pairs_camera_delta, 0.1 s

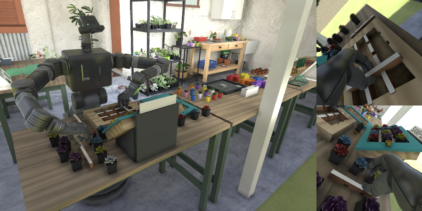R -338 166 912, 16 83 53, 80 -43 42, 24, tips 15 27 124, 24 66 125, 7 67 125, -10 40 66, -21 39 59. L -229 15 1337, -6 92 39, 81 -19 55, 9, tips 15 -32 124, 24 -56 125, 6 -55 125, -10 -43 56, -22 -42 51. Base. Camera 627, 3 -91 -41

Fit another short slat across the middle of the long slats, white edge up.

R: position x=+0 y=+0 z=+0 grip=-1 thumb thumb_x=+0 thumb_y=+0 thumb_z=+0 index index_x=+0 index_y=+0 index_z=+0 middle middle_x=+0 middle_y=-1 middle_z=+0 ring ring_x=+0 ring_y=+0 ring_z=-1 little little_x=+1 little_y=+0 little_z=-1 | L: position x=-2 y=+0 z=+1 rotation rx=-0.5 ry=+0.0 rz=+0.2 grip=-9 thumb thumb_x=+1 thumb_y=-20 thumb_z=-7 index index_x=-1 index_y=+7 index_z=-3 middle middle_x=-1 middle_y=+8 middle_z=-3 ring ring_x=+0 ring_y=+0 ring_z=+0 little little_x=+1 little_y=+1 little_z=+1 | base forward=+0 left=+0 turn_left=+0.0
